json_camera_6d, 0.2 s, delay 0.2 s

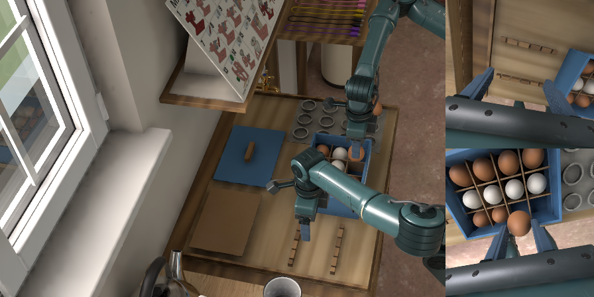R 361 -3 1734, 11 68 72, 29 -72 64, 39. L 214 178 1587, 11 69 72, 28 -71 64, 86. Base. Camera 1428, -11 -68 -72
{"right": {"position": [0.361, -0.003, 1.734], "rotation": [-0.951, -0.137, 0.279, 0.289, -0.716, 0.635], "gripper": 0.039}, "left": {"position": [0.214, 0.178, 1.587], "rotation": [-0.952, -0.130, 0.276, 0.283, -0.715, 0.639], "gripper": 0.086}, "base": [0.000, 0.000, 0.000]}

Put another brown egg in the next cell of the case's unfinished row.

{"right": {"position": [0.367, 0.032, 1.771], "rotation": [-0.950, -0.137, 0.279, 0.290, -0.716, 0.635], "gripper": 0.038}, "left": {"position": [0.214, 0.178, 1.587], "rotation": [-0.952, -0.130, 0.276, 0.283, -0.715, 0.640], "gripper": 0.086}, "base": [0.000, 0.000, 0.000]}
